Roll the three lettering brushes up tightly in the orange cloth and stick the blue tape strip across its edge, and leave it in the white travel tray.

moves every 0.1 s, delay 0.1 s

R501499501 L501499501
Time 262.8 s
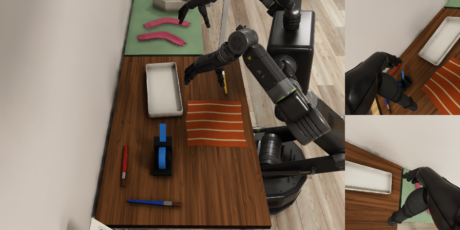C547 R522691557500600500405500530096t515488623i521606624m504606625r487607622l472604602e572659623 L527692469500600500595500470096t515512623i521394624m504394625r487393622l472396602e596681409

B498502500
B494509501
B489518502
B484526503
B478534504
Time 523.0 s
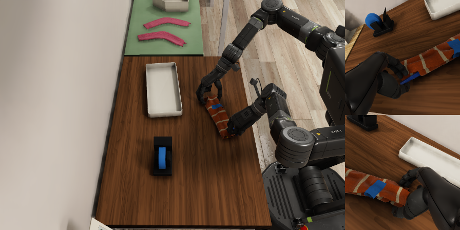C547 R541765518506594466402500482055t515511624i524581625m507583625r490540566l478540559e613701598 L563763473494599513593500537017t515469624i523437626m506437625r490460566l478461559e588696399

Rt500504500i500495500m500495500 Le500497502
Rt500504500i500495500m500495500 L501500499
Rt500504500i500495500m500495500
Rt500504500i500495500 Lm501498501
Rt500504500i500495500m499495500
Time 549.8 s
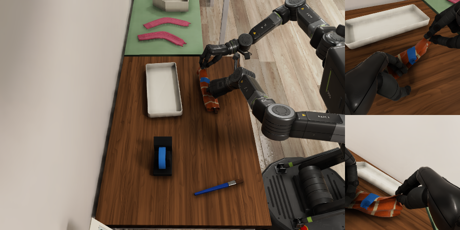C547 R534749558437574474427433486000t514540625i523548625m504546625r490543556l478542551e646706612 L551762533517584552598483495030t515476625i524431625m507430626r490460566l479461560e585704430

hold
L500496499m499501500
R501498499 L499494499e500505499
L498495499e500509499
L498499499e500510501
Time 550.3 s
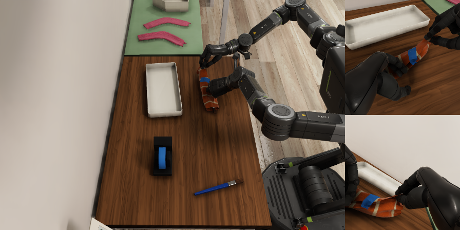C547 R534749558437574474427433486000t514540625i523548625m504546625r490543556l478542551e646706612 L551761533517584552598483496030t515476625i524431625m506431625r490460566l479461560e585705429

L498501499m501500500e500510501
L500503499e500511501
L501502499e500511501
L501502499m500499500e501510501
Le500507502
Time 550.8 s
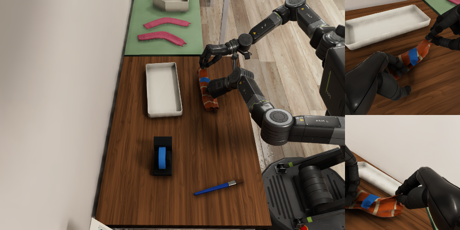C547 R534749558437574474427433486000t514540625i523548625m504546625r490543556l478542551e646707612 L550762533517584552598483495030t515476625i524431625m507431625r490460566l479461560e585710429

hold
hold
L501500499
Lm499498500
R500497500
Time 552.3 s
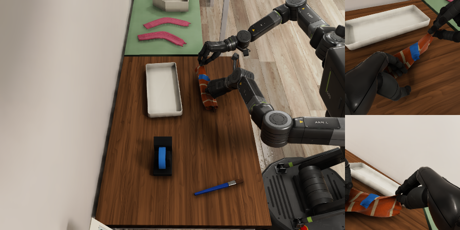C547 R533746560437574474427433486000t514540625i523548625m504546625r490543556l478542551e647706612 L550763533516584552599484495031t515476625i524431625m506430625r490460566l479461560e585711429

Lm501501500
hold
R501498498
hold
hold
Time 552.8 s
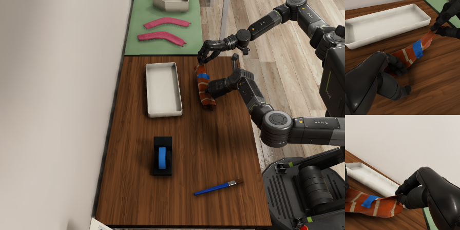C547 R532745561437574474427433486000t514540625i523548625m504546625r490543556l478542551e647706612 L550763533517584552598483496030t515476625i524431625m506430625r490460566l479461560e585711429

L506492499e501503500
L510486498499500501500e501505498
L509486494497499506500
L505491490495498511500
L502492487494498514500e499496497
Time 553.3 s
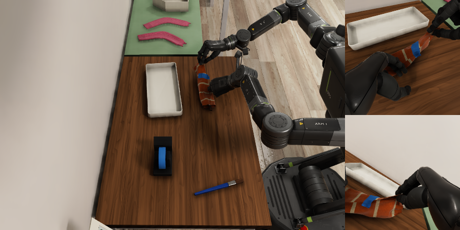C547 R532745561437574474427433486000t514540625i523548625m504546625r490543556l478542551e647706612 L553759531511586550599489497030t515476625i524431625m506430625r490460566l479461560e585710427

L501494485493498515500e500503497
L501494485492498515500e500508498
L501494485492498515500e501509499
L501496485492498515500e501510499
L501495485493498516500e501510499
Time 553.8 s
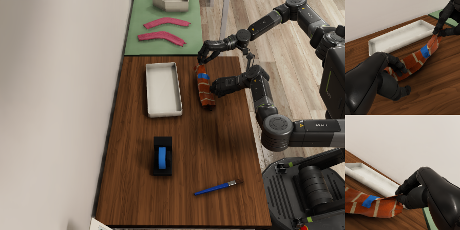C547 R532745561437574474427433486000t514540625i523548625m504546625r490543556l478542551e647706612 L552756523485591538599516500030t515476625i524431625m506430625r490460566l479461560e585714425

L501496485493498515500e501512499
L501495486492498515500e502513500
L501495486492498515500e502513500
L501496486492499516500e502512499
L501497485492498516500
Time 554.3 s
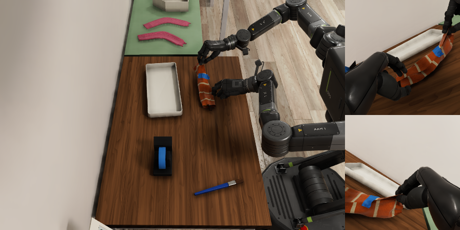C547 R532745561437574474427433486000t514540625i523548625m504546625r490543556l478542551e647706612 L551754515459588524590543499030t515476625i524431625m506430625r490460566l479461560e585720424

L501496486493498514500
L501497491496499509500
hold
hold
hold
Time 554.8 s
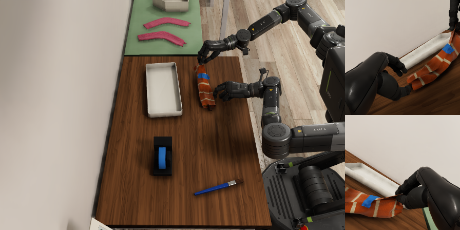C547 R532745561437574474427433486000t514540625i523548625m504546625r490543556l478542551e647706612 L550753511444581516582557497030t515476625i524431625m506430625r490460566l479461560e585720423

hold
L492505502498497500500e502509508
L484511505496495500500e504518514
L482513506496495500500e506521516
L483511505497496500500e506520513
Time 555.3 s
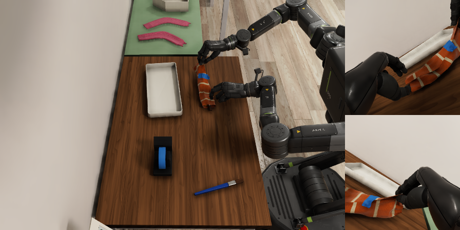C547 R532746561437574474427433486000t514540625i523548625m504546625r490543556l478542551e647706612 L545757512444582510582557499030t515476625i524431625m506430625r490460566l479461560e587726428

L487507502498497501500e505515508
L491504499e504511503
L493500499e503509501
L494499499e503508500
L495500499
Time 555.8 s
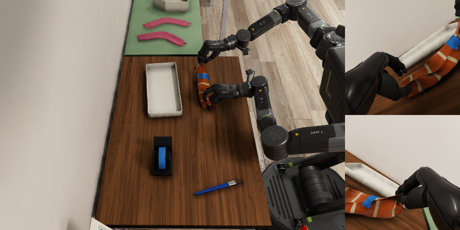C547 R532746561437574474427433486000t514540625i523548625m504546625r490543556l478542551e647706612 L539759513443582506582557500030t515476625i524431625m506430625r490460566l479461560e589732430

L496498499
hold
L500498499
Lt500496500i500503500m500503500
Lt500494500i500505500m500505500
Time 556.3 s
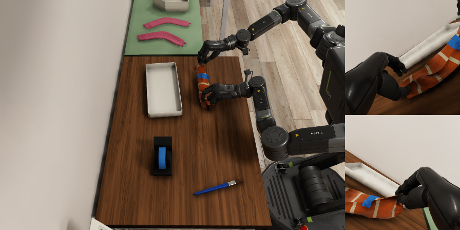C547 R532745561437574474427433486000t514540625i523548625m504546625r490543556l478542551e647706612 L538759513443582506582557500029t515475625i524431625m506431625r490460566l479461560e589732429

Lt500494500i500505500m500505500
L501499499t500494500i500505500m500506500
Lt500495500i500505500m500506500
Lt500495500i500505500m500506500
Lt500495500i500506500m500506500
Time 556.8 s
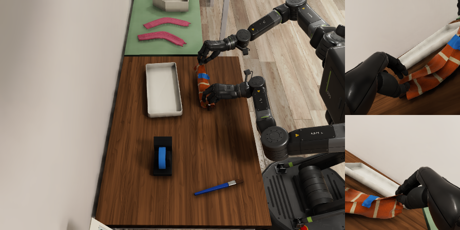C547 R532745561437574474427433486000t514540625i523548625m504546625r490543556l478542551e647706612 L538759513443582507582557500012t515466625i524439626m506440626r490460566l479461560e589732429

Lt500495500i500506500m500506500
Lt500494500i500506500m500506500
Lt500494500i500506500m500506500
Lt500494500i500506500m500506500
Lt500494499i499506499m500506499
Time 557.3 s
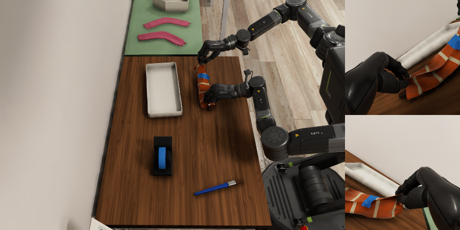C547 R532745561437574474427433486000t514540625i523548625m504546625r490543556l478542551e647706612 L538759513443582507582557500000t515460625i524447626m507448626r490460566l479461560e589732429

Lt500493499i499506498m500506499
Lt500492497m499505497
Lt501483494i498508497m498509495r500500498l500500498
Lt502475490i496511496m498513493r500500497
Lt502474490m499513493l501500497
Lt503475489r500500497
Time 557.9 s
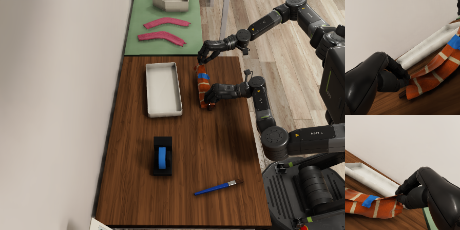C547 R532745561437574474427433486000t514540625i523548625m504546625r490543556l478542551e647706612 L538759513443582507582557500000t515459625i524451625m506450626r490460564l479461558e589732429

Lr500500497l501499497
hold
Lt504477490i497511495r500500497l500500498
Ll500500498
Li496510496r500499497l500500498
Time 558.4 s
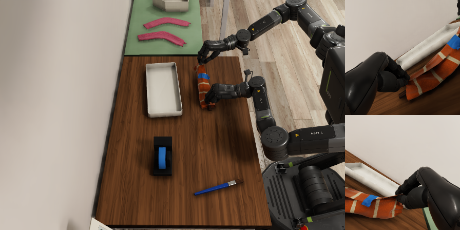C547 R532745561437574474427433486000t514540625i523548625m504546625r490543556l478542551e647706612 L538759513443582507582557500000t514457625i525452625m502453625r490460560l479461554e589732429

Ll500499498
hold
Lr500499499l500499499
Ll500499499
Lr499499499
Lr499499499l500499499
hold
Lr500499499
hold
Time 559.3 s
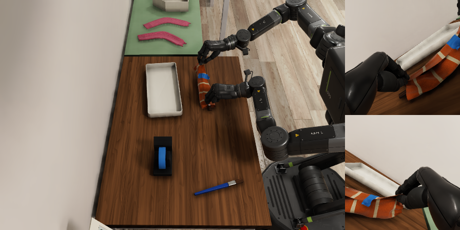C547 R532745561437574474427433486000t514540625i523548625m504546625r490543556l478542551e647706612 L538759513443582507582557500000t514456624i523450626m503454624r490458556l478458551e589732429

hold
L501495499
L501491498
L501488497
L501488497
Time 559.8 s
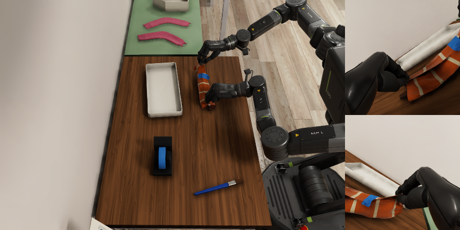C547 R532745561437574474427433486000t514540625i523548625m504546625r490543556l478542551e647706612 L538757512443582507582557500000t514456624i523450626m503454624r490457556l478458551e589731429

L501489497
L501490498
hold
L501497499
hold
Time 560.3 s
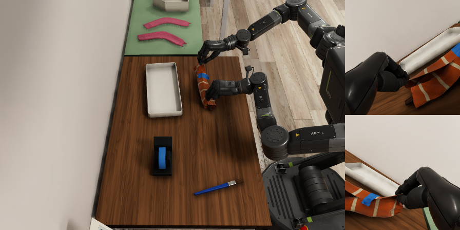C547 R532745561437574474427433486000t514540625i523548625m504546625r490543556l478542551e647706612 L538753512443582507582557500000t514456624i523450626m503454624r490457556l478458551e588730428

hold
hold
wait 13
R503494500502500499500 L502492498499502500500
R505491501504499498500 L503486497498504500500
R505488501505499498500 L503483496497505500500e496487494
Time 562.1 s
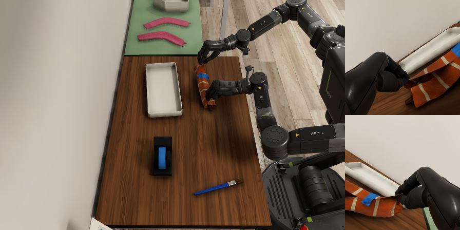C547 R533745561438575475426434485000t514540625i523548625m504546625r490543556l478542551e648706613 L538752512443582507582557498000t514456624i523449626m503454624r490457556l478458551e588728427

R505489501506499498500 L503484497497505500500e496486495
R505489501506499499500 L503484497497504500500
R506490501505499498500 L503485497497504499500
R506490502505499498500 L503484497496504500500
R505490502506499498500 L503484496497505500500
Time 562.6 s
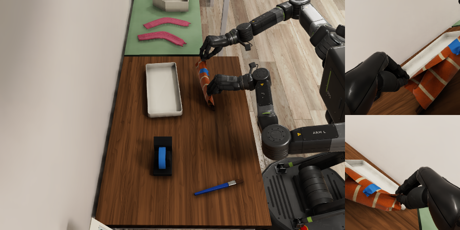C547 R535740562441579481424438478000t514540625i523548625m504546625r490543556l478542551e651705613 L539744510444583507582556488000t514456624i523450626m503454624r490457556l478458551e586722424

R505490501506499498500 L503484496497504500500
R505490501505499498500 L503484496497504500500
R505490502505499498500 L503484496497504500500
R505491502505499498500 L503485496497504500500
R504494502504499499500 L502490496
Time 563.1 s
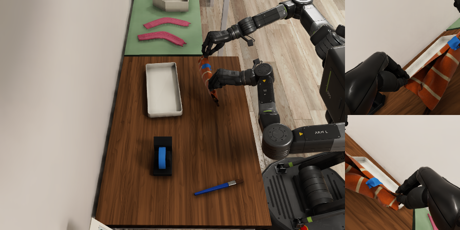C547 R538735563445582487423444470000t514540625i523548625m504546625r490543556l478542551e652705613 L540736510444583507580556478000t514456624i523449626m503454624r490457556l478458551e585717421

L501496496499501500500e499494499
L500499497
hold
hold
hold
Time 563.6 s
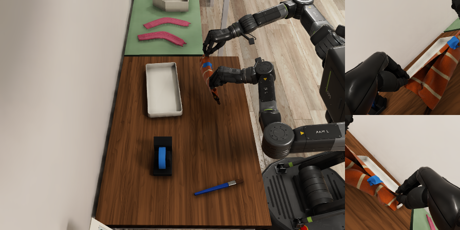C547 R538735564445583489423445468000t515540625i523549625m504546625r490543556l478542551e653706613 L541734510445583507580555476000t514456624i523449626m503454624r490457556l478458551e585716420

R498504499 L497504498
R497509497 L495510499
R496513497 L494513499
R496514497 L495513498
R496515498 L495513498i497513495
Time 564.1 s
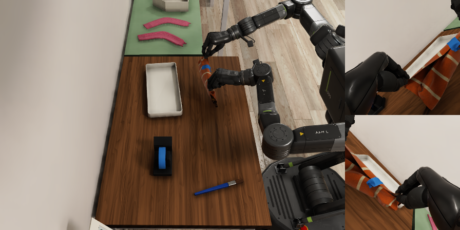C547 R537739563445583489423445469000t515540625i523549625m504546625r490543556l478542551e650704613 L539738510445583506580555476000t514456624i523449626m503454624r490457556l478458551e585719420

R497516499 L496514498
R497516499 L496514499
R496516499 L496513499e501504502
R496516499 L496513499
R497515499 L496511499
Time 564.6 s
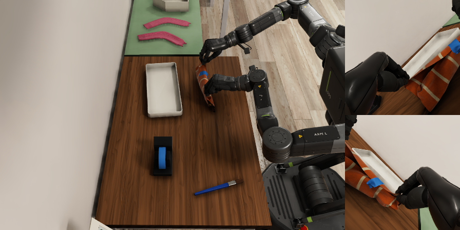C547 R534748562445583489423445469000t515540625i523549625m504546625r490543556l478542551e646704612 L536746510445583506580555476000t514456624i523450626m503454624r490457556l478458551e586722420

R497516499 L498508499
R497514499t503522491
R498508499t502514494i499495498m501497497r500499502l500499501
R500502500t501499498i501510501m501510499r500499503l501499503
Rt500489500i501516501m502519501r500497508l501497506
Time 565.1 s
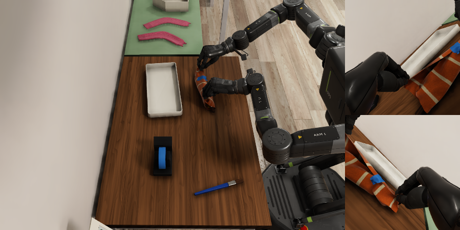C547 R533755562445583489423445469000t515540624i524549625m505547625r490543557l478541551e643705612 L535749510445583506580555476000t514456624i523450626m503454624r490457556l478458551e586723420

Rt500486501i501517501m501519501r500499505l501498507
Ri500512499
Rt500494500i499505499m500504500r500500502
Ri499501499r500500502l500500502
Rl500500501
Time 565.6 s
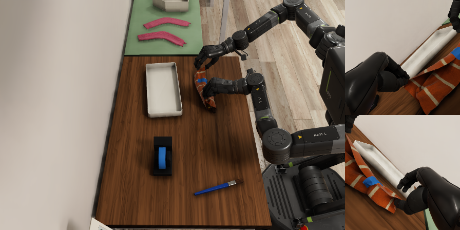C547 R533755562445583489423445469025t515527625i524567625m506567625r490541563l479539559e643705612 L535749510445583506580555476000t514456624i523450626m503454624r490457556l478458551e586723420

Ri500499500r500500502
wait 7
R504498499
R508499500
R511499501
R510500500
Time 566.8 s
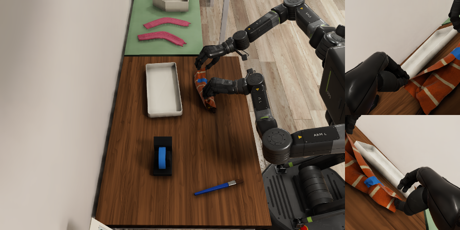C547 R535755562445583489423445469024t515527624i523566625m506567625r490541566l479539560e646706612 L535749510445583506580555476000t514456624i523450626m503454624r490457556l478458551e586723420

R506499499
hold
hold
hold
R500500496
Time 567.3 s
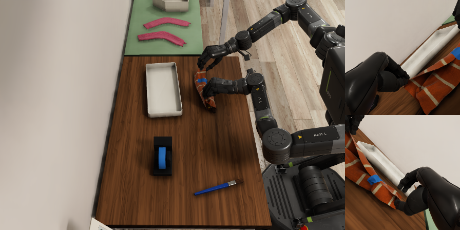C547 R536755563445583489423445469024t515527624i523566625m506567625r490541566l479539560e647706612 L535749510445583506580555476000t514456624i523450626m503454624r490457556l478458551e586723420

R498501493
R496501494
R495499496t500502500i500498500m500497500
Rt500504500i500496500m500495500
R501498500t500504500i500496500m500495500
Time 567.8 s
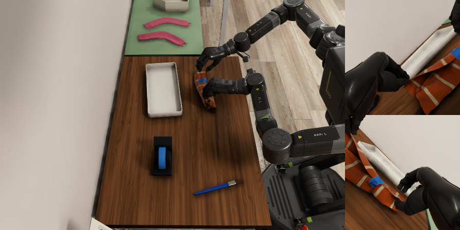C547 R534756561445583489423445469021t515528624i523564625m506564625r490541566l479539560e644706612 L535749510445583506580555476000t514456624i523450626m503454624r490457556l478458551e586723420

R503498501t500504500i500496500m500495500
R503498501t500504500i500496500m500495500
R503499500i500496500m500495500
R503499500t500504500i500495500m500495500
R503499501t500504500i500495500m500494500
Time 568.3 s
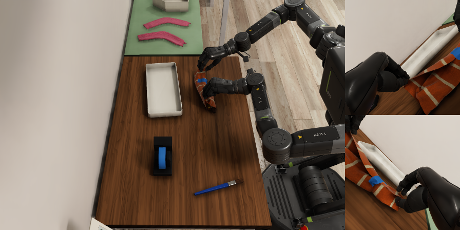C547 R535757561445583489423445469008t515534624i523558625m506557626r490541566l479539560e645706612 L535749510445583506580555476000t514456624i523450626m503454624r490457556l478458551e586723420

Rt500504500i500495500m500494500
R503499500t500504500i500495500m500494500
R503499500t500504500i500495500m500494500
R502498500t499504500i500495499
Rt499505500i500494499
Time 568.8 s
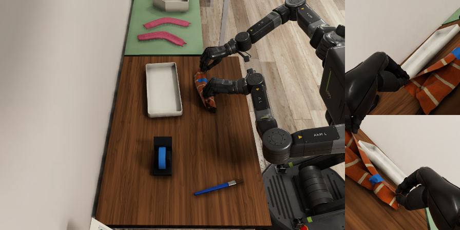C547 R536757562445583489423445469000t515538625i524551626m506549627r490541566l479539560e646706612 L535749510445583506580555476000t514456624i523450626m503454624r490457556l478458551e586723420

Rt500506500m500497499
R501498499t500508499
R500494499t500508497m499495497
R500489499t501517494i497493498m498491495r500500498l500501498
R499486499t502524490i496489496m498487493r500500497l501500497
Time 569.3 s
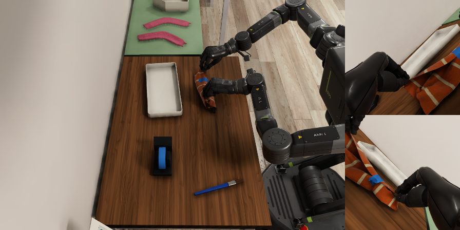C547 R536755562445583489423445469000t515539625i525549625m506549627r490541565l478539559e646706612 L535749510445583506580555476000t514456624i523450626m503454624r490457556l478458551e586723420

R499487499t502525489i496489495m499487492l501500497
R500492499r500500497l501501497
Rr500500497l501500498
R501498499l500500498
Rt502523490r500500497l500500498
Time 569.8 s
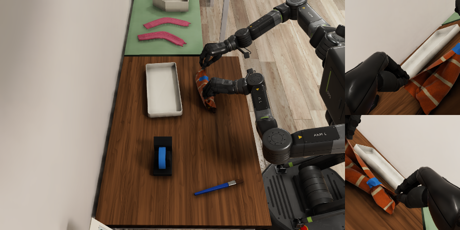C547 R535752562445583489423445469000t516542625i525549625m505548626r490541561l479540555e646705612 L535749510445583506580555476000t514456624i523450626m503454624r490457556l478458551e586723420

Rl500500498
Rr500501497l500501498
R500496499l500501498 L501496499
R499492499 L500492499
R498488499r499501498l500501499 L499488499
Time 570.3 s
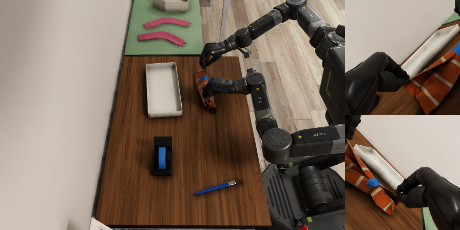C547 R535750562445583489423445469000t516542625i525549625m505548626r490541557l478541552e646705612 L535748510445583506580555476000t514456624i523450626m503454624r490457556l478458551e586723420

R497486499l500501499 L499486500
R497486500 L499486500
R497486500r500501499 L499486499
R497486499 L499486499
R496486499r500501500 L499486500e498490503
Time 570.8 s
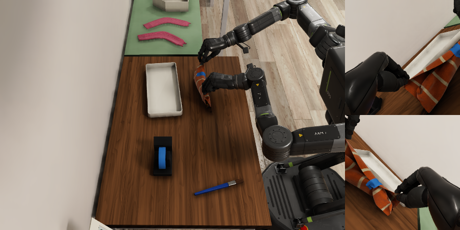C547 R533744562445583489423445469000t516542625i525549625m505548626r490543556l478542551e646704612 L534741510445583506580555476000t514456624i523450626m503454624r490457556l478458551e585720421

R496486499 L499486500
R497487499 L499486500
R497486499 L499488499
R497486500 L500493499
R498488499
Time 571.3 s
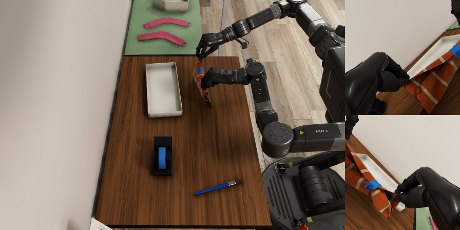C547 R531737562445583489423445469000t516542625i525549625m505548626r490543556l478542551e644702612 L533736510445583506580555476000t514456624i523450626m503454624r490457556l478458551e585716421

R500493499
hold
R501498499
hold
hold
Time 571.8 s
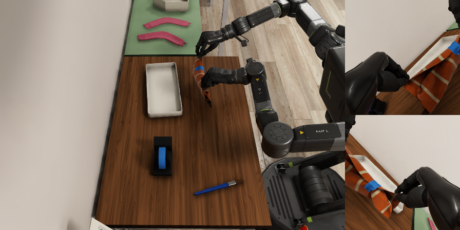C547 R530736562445583489423445469000t516542625i525549625m505548626r490543556l478542551e644702612 L533736510445583506580555476000t514456624i523450626m503454624r490457556l478458551e585716421

hold
R497505499 L498504500
R494511499 L495510502
R493514499 L493513503
R493513499 L493513503
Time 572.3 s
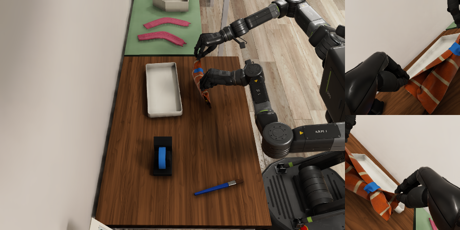C547 R528740562445583489423445469000t516542625i525549625m505548626r490543556l478542551e641702611 L531740511445583506580555476000t514456624i523449626m503454624r490457556l478458551e585718422

R493512499 L493512502
R494512498 L494512502e501503506
R495511499 L494511502
R495509499 L495510502
R495509499 L496510502
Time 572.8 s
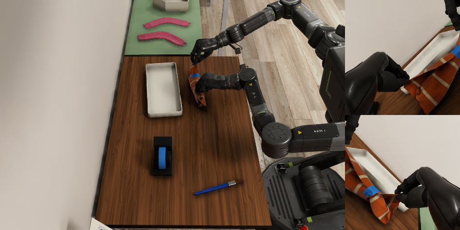C547 R524747562445583489423445469000t516542625i525549625m505548626r490543556l478542551e637703610 L527747513445583506580555476000t514456624i523450626m503454624r490457556l478458551e586721424

R496509499 L496510502
R496510499 L496510502
R496508499 L496509501
R498505499 L498505501
hold
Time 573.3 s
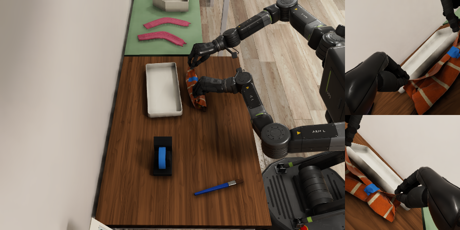C547 R522752562445583489423445469000t516542625i525549625m505548626r490543556l478542551e634706609 L524752514445583506580555476000t514456624i523450626m503454624r490457556l478458551e586724426

L501498499
hold
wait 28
L501499500500500499500
L501500502500504493500
L501501505500508487500
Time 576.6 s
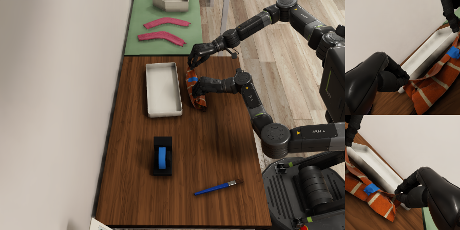C547 R522752562445583489423445469000t516542625i525549625m505548626r490543556l478542551e634706609 L524752515446584507581553475000t514456624i523450626m503454624r490457556l478458551e586723426

L501502506500509484500
L501502507500509483500e497487503
L501502507500510483500e497479504
L501502507500510483500e498480507
L501502507500510483500e500488510
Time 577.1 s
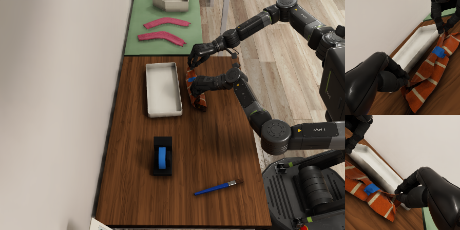C547 R522752562445583489423445469000t516542625i525549625m505548626r490543556l478542551e634706609 L525755519475596513588528461000t514456624i523450626m503454624r490457556l478458551e585716427

L502504506500509484500e500492513
L502504505500506490500e501493509
L503504505e500495508
L503506503e501500506
L502507503e502503505
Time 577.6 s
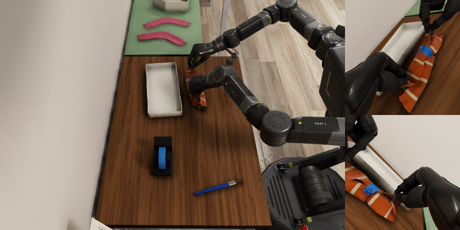C547 R522752562445583489423445469000t516542625i525549625m505548626r490543556l478542551e634706609 L526758522495599514586512451000t514455624i523450626m503454624r490457556l478458551e585713432

L502508503
L503508503
L502504502
hold
hold
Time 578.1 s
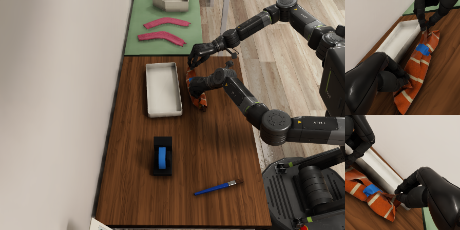C547 R522752562445583489423445469000t516542625i525549625m505548626r490543556l478542551e634706609 L527761524495599514586512451000t514455624i523450626m503454624r490457556l478458551e586714433

hold
L501500499
L501501499
L501502499
hold
hold
L501502499
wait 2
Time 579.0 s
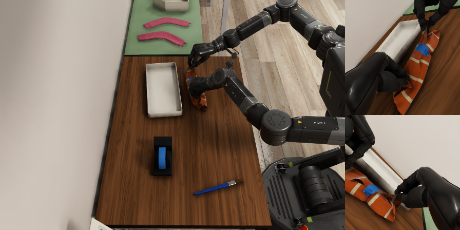C547 R522752562445583489423445469000t516542625i525549625m505548626r490543556l478542551e634706609 L527761524494599514586512451000t514455624i523450626m503454624r490457556l478458551e586715433

L501503499
hold
hold
L502502499
hold
hold
